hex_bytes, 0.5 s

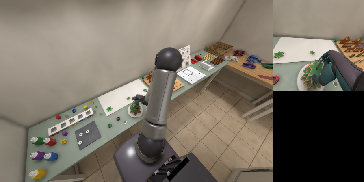R -10 735 489, -37 93 -2, -7 0 100, 28, tips 15 17 124, 14 74 125, 7 45 63, -10 43 56, -22 41 51. Base. Camera 890, 0 76 65, 100 0 0

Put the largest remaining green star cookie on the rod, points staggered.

7FD801820800800800DD58057E38087F981E80C800800800800800800800800800800800800
